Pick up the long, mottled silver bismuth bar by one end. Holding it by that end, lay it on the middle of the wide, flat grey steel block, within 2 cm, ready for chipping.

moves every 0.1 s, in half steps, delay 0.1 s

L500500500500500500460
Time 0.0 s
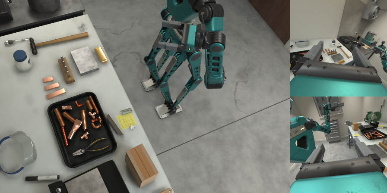C561 R491750547548507413413500451094e507797627 L536716439402507516516495599094e609784434

L498502497502498499460
L494506492503494498460
L486514485506488495460
L478522474512480493461
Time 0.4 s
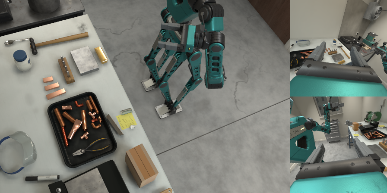C561 R491750547548507413413500451094e507797627 L535717437401508513512493599074e609784434

L472528466515474491500
L471532462516470488500
L470534460519468488500
L470534460519468488500
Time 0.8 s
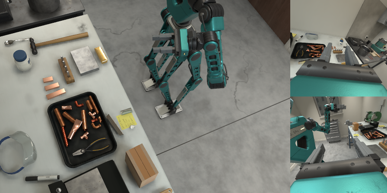C561 R491750547548507413413500452094e507797627 L529724430401516494491481598040e612783434

L470536460519470488500
L471538462519470488500
L472538461517468487500
L472536461517468487500
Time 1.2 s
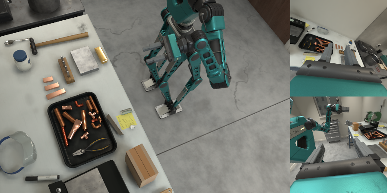C561 R491750547548507413413500452094e507797627 L522732421407527474466469589040e614779432

L474536462519468488500
L476538463519468488500
L476540463519468488500e475472484
L478540464519470488500e462482486
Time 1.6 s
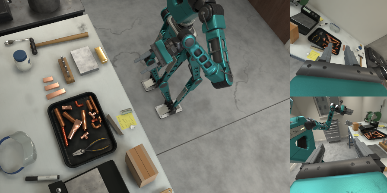C561 R491750547548507413413500452094e507797627 L516741412419540457442462572040e613770427

L476542465519470488500
L479542466519468488500
L480542467519468488500
L480542467519470488500
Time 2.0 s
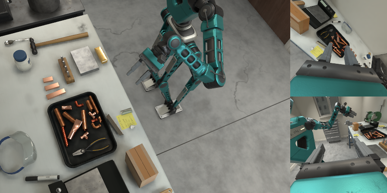C561 R491750547548507413413500452094e507797627 L511750404436554446424459550040e603768425

L480544467517470487500
L481544469517470487500e451492502
L484544469519470488500e465478497
L487546470519468488500e468470494
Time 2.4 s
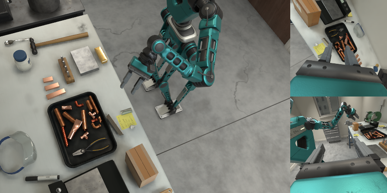C561 R491750547548507413413500452094e507797627 L506761396458569442410463521040e589766425

L488546471519468488500e465472497
L488546471519470488500e464474500
L489548473519470488500e466474501
L493548475517468489500e464474502
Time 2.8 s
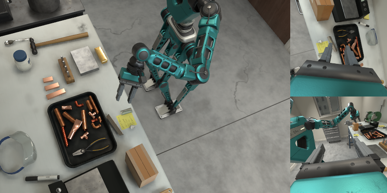C561 R491750547548507413413500452094e507797627 L504770390476580444405469497040e583762425

L495548476516470488500e461474505
L495550476517470487500e460472508
L499550478519470488500e456480511
L503550480519468488500
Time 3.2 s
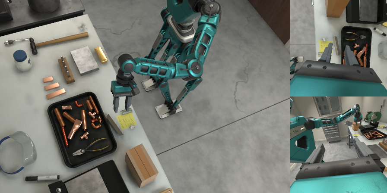C561 R491750547548507413413500452094e507797627 L503781385497588452406481470040e574755426

L504550482517470489500
L505546484515474491500
L506534488512480493500
L505522494506486495500
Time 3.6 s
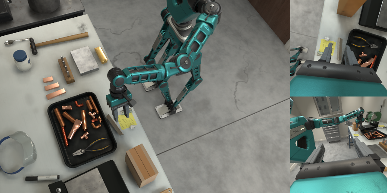C561 R491750547548507413413500452094e507797627 L504793381515593467415495448040e561753432

L503510498503494498500
hold
L500502500500500500500
hold
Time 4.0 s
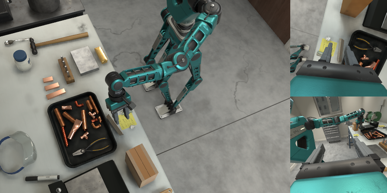C561 R491750547548507413413500452094e507797627 L504794381517594469416496445040e559753433

hold
L500506497
L498514494497502500500
L496530488494506499500
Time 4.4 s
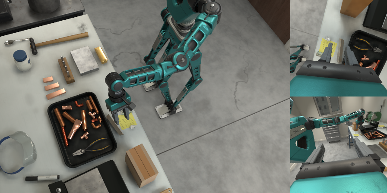C561 R491750547548507413413500452094e507797627 L504796380517593468416496446040e559753433

L494548482493508500500
L496560478493508500500
L500562477494508499500
L501554479496506501500
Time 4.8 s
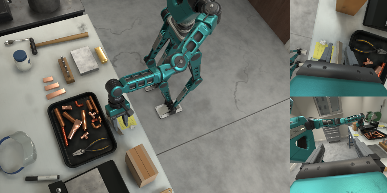C561 R491750547548507413413500452094e507797627 L503806376515592463413494450040e559757434

L503544485
L503528490
L501516494
L500506497
